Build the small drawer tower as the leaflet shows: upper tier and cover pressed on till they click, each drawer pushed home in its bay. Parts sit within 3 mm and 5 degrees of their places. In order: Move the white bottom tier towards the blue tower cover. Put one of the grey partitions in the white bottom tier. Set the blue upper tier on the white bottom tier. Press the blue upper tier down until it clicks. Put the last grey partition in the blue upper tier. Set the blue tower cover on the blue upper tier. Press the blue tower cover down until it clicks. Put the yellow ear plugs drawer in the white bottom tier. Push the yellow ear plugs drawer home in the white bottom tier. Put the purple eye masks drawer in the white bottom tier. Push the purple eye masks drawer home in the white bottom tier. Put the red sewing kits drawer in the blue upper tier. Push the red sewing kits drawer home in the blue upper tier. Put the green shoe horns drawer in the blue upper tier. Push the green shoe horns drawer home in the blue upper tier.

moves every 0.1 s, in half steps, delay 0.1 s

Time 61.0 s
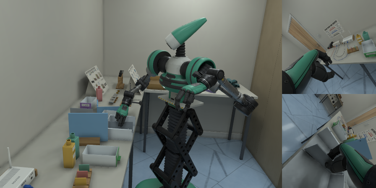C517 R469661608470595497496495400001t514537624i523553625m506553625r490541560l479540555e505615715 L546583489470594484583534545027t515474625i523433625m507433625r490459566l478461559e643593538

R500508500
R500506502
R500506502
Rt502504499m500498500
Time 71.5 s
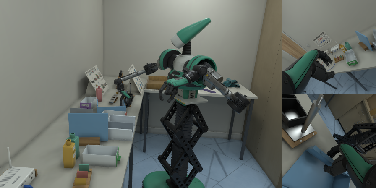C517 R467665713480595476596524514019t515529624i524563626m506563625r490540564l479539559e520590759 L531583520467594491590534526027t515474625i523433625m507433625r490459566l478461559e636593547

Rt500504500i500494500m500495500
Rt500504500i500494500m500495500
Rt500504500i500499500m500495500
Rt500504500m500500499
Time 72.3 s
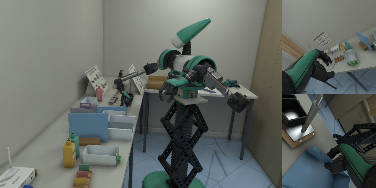C517 R467665713480595476596524514007t515535624i524556625m506556625r490541563l479539558e520590759 L531583520467594491590534526027t515474625i523433625m507433625r490459566l478461559e636593547

Ri497486494r500500497
Rt503525490i497487495r500500497l501500497
Rr500500497
Rt503525490l500500498
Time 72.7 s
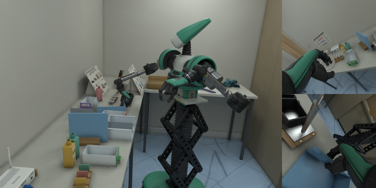C517 R467665713480595476596524514006t515535624i523556625m506556625r491540559l479539555e520590759 L531583520467594490590534526027t515474625i523433625m507433625r490459566l478461559e636593547

Rr499501498l500500498
R498498501
R498488501l500501498
R497470499t502522492i499489496m499490496r500501499
R497450499t502519493i499490496m499492496
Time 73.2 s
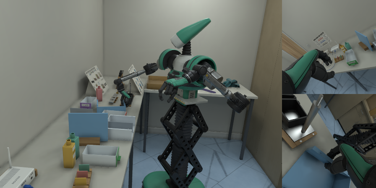C517 R467664713480595477596523514006t515534624i523556625m506556625r490541557l479540553e520589760 L531583520467594490590534526027t515474625i523433625m507433625r490459566l478461559e636593547

R499432498t502522492i498489496m500490496r500501499l500501499
R499420498t502525490i497488495m500489495r500501499
R501418491499504503500t502526490i497486495r500501499l500501499
R502420480499510503500t501526490l500501499
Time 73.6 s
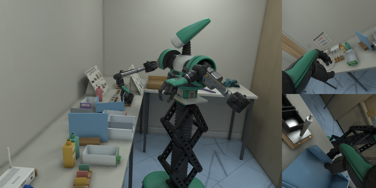C517 R467649713480595477596523514007t517534624i524557626m507555625r490542556l478541551e520582763 L531583520467594490590534526027t515474625i523433625m507433625r490459566l478461559e636593547

R509428462499518503500
R514438439499526503500
R519450421498532501500
R521460409498534501500
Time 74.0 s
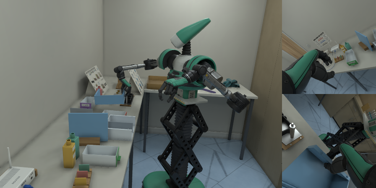C517 R470634701476595481597523496007t517534624i524557626m507555625r490543556l478542551e518582762 L531583520467594490590534526027t515474625i523433625m507433625r490459566l478461559e636593547

R523470402499534503500
R523476400499534503500
R523480400499536503500t500525489m499489494
R525482400501536502500
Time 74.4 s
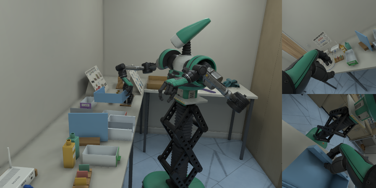C517 R474629682473595487594523474007t517534624i524556626m507555625r490543556l478542551e513591753 L531583520467594490590534526027t515474625i523433625m507433625r490459566l478461559e636593547

R525484400499536503500
R525486400499534503500
R525490400501534502500
R524490398501534502500
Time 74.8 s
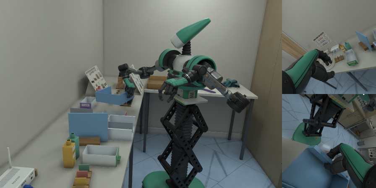C517 R479626658470595496582523448007t517534624i524556626m507555625r490543556l478542551e506599740 L531583520467594490590534526027t515474625i523433625m507433625r490459566l478461559e636593547

R524492398499534503500
R525492400499536504500
R525494400501536504500
R525494400501534502500
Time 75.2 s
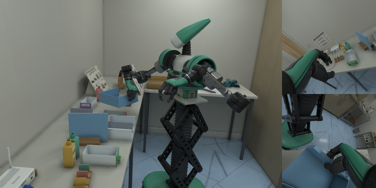C517 R484624636470595504565524428007t517534624i524556626m507555625r490543556l478542551e501605723 L531583520467594490590534526027t515474625i523433625m507433625r490459566l478461559e636593547

R523496402501532502500
R522496411501530504500t499526490i497488495
R517498434501524504500
R512498458501516502500
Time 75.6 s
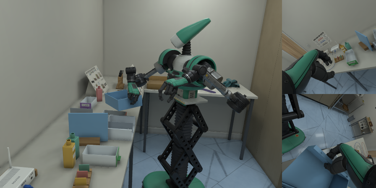C517 R488623619471595510549523416007t516534624i524556626m507555625r490543556l478542551e499606707 L531583520467594490590534526027t515474625i523433625m507433625r490459566l478461559e636593547

R505498482
R501498496
hold
R501500502503500503500
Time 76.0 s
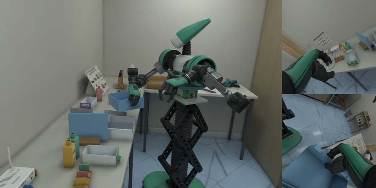C517 R489623615472595511545523414007t516534624i524556626m507555625r490543556l478542551e499606704 L531583520467594490590534526027t515474625i523433625m507433625r490459566l478461559e636593547

hold
hold
R500496500
hold
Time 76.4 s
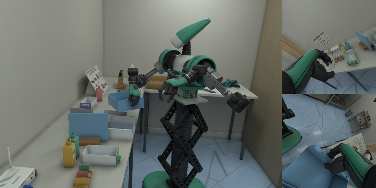C517 R489624615471595511545524414007t516534624i524556626m507555625r490543556l478542551e499606704 L531583520467594491590534526027t515474625i523433625m507433625r490459566l478461559e636593547

hold
R501498502
hold
hold
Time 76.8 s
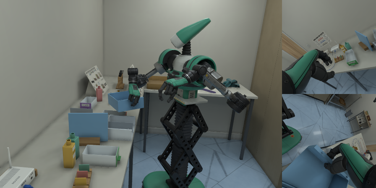C517 R489624615471595511545524414007t516534624i524556626m507555625r490543556l478542551e499606704 L531583520467594490590534526027t515474625i523433625m507433625r490459566l478461559e636593547

hold
E508498
E530492
E563485
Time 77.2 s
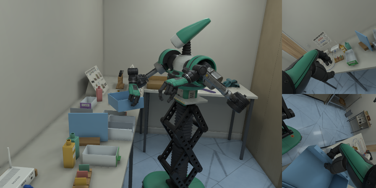C517 R489624615471595511545524414007t516534624i524556626m507555625r490543556l478542551e499606704 L531583520467594490590534526027t515474625i523433625m507433625r490459566l478461559e636593547

E596477
E619471
E627469
E619471
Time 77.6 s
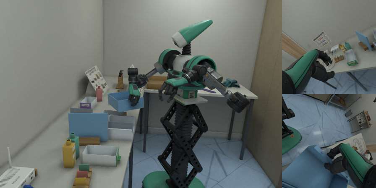C517 R489624615471595511545524414007t516534624i524556626m507555625r490543556l478542551e499606704 L531583520467594490590534526027t515474625i523433625m507433625r490459566l478461559e636593547

Rt498526489i498488496 E596477
E560486
hold
hold
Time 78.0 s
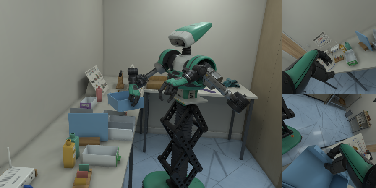C517 R489624615471595511545524414007t515534624i524556626m507556625r490543556l478542551e499606704 L531583520467594490590534526027t515474625i523433625m507433625r490459566l478461559e636593547

hold
hold
hold
hold
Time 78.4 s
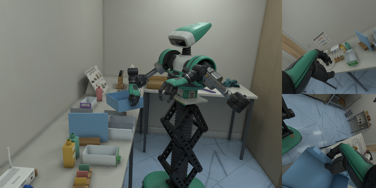C517 R489624615471595511545524414007t515534624i524556626m507556625r490543556l478542551e499606704 L531583520467594490590534526027t515474625i523433625m507433625r490459566l478461559e636593547

R494498487502506504500
R485500470504512505500
R474504448504518505500
R464506431504524505500
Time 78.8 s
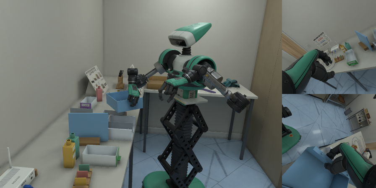C517 R485624609471595515537525411007t515534624i524556626m507556625r490543556l478542551e498605698 L531583520467594490590534526027t515474625i523433625m507433625r490459566l478461559e636593547

R458510420504530505500
R456516417504532505500t500526490i497489496m498488494
R458524418503530506500
R460530421505530507500
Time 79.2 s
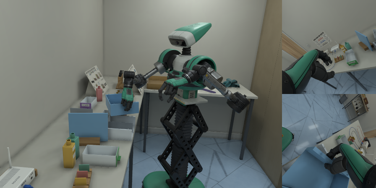C517 R475628592474594523516528405007t515534624i524556626m506556625r490543556l478542551e499600681 L531583520467594490590534526027t515474625i523433625m507433625r490459566l478461559e636593547

R464538431504526505500
R470542441504522505500e510464446
R479538460501516505500e501466466
R485524478501510505500e498472483
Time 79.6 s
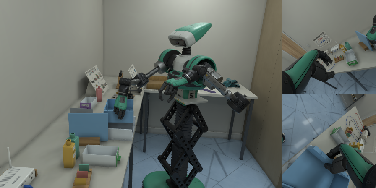C517 R469636580477593530501531405007t515534624i524557626m506556625r490543556l478542551e501593669 L531583520467594490590534526027t515474625i523433625m507433625r490459566l478461559e636593547

R494512490501506503500e497480494
Re497488498
hold
hold
